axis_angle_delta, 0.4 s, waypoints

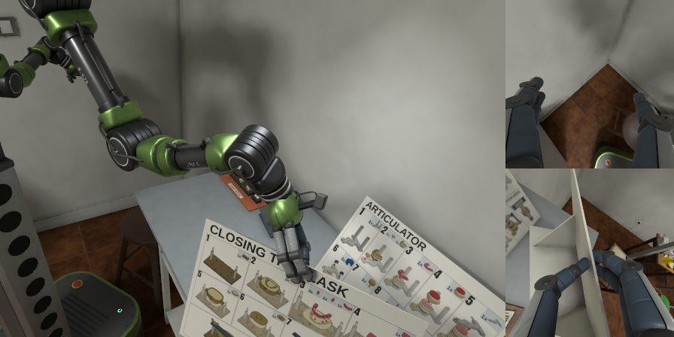R -34 -916 350, -42 -60 -68, -88 9 47, 0, tips 0 -7 144, 12 7 146, -12 7 146. L 610 414 183, 57 20 -80, 21 -97 -9, 126, tips 0 75 145, 12 -74 147, -12 -74 147. Base. Camera -471 -998 849, 75 35 -56, 47 -88 9

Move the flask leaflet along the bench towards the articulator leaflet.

right position: -0.9 -2.8 -7.2; rotation: -0.24 0.17 0.95 1.6; thumb: 0.0 1.8 -0.9; index: 0.0 -1.9 -0.9; middle: 0.0 -1.8 -1.0
left position: 0.0 0.0 0.0; rotation: -0.84 0.42 0.34 0.1
base: 0.0 0.0 0.0
